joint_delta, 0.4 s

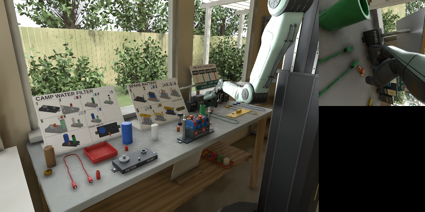R joints 105 14 79 8 -43 -63, -88 -635 52, -53 -32 -79, 52 -85 0, 17, tips 19 31 149, 20 81 150, 8 53 89, -13 48 79. Torso joints 690. Base. Camera 813 566 481, -35 -89 -28, -93 36 -1

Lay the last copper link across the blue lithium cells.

R500505444509551488500t500500500i499500500m500500500r500500500 B500500500
